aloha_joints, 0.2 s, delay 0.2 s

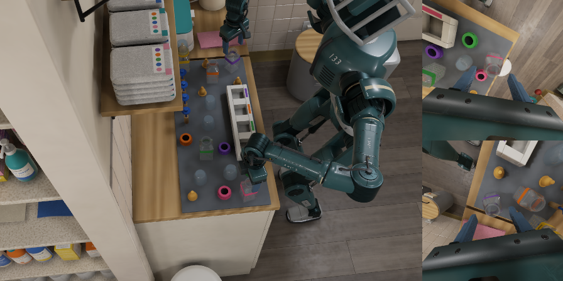R joints 105 53 -99 114 -80 89 -67, 411 -215 1019, -1 0 -100, 80 60 0, 70. L joints 125 69 -123 106 102 -86 44, 423 366 1018, 0 0 -100, -20 98 0, 70. Torso joints 401. Base. Camera 627 984 2290, -6 -52 -85, -100 9 1
[2.183, 1.203, -2.155, 1.842, 1.774, -1.510, 0.774, 0.64, 1.841, 0.930, -1.729, 1.988, -1.392, 1.560, -1.165, 0.64, 0.401, 0.000, 0.000, 0.000]

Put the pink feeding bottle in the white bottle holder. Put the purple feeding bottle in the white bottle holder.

[2.005, 1.212, -2.142, 1.849, 1.680, -1.381, 0.797, 0.64, 1.720, 0.930, -1.789, 2.007, -1.523, 1.445, -1.138, 0.64, 0.400, 0.000, 0.000, 0.000]
